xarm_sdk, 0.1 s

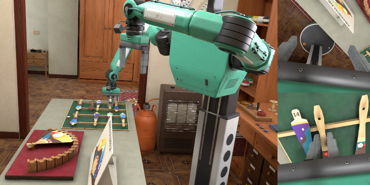R 81 -684 38, 0 -1 -100, 80 -61 1, 15. L 499 -9 460, 0 0 -100, 0 -100 0, 110. Base. Camera 1213 806 672, -65 -70 -27, -74 66 7
right.set_servo_cartesian([80.9, -683.9, 37.6, 179.5, 0.2, 52.7])
right.set_gripper_position(113)
left.set_servo_cartesian([498.5, -8.6, 460.1, -180.0, 0.0, 0.0])
left.set_gripper_position(850)
base.move(0.0, 0.0, 0.0)

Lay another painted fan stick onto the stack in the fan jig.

right.set_servo_cartesian([84.6, -682.2, 77.2, 179.4, 0.3, 52.2])
right.set_gripper_position(0)
left.set_servo_cartesian([498.4, -8.1, 460.2, -180.1, 0.0, 0.0])
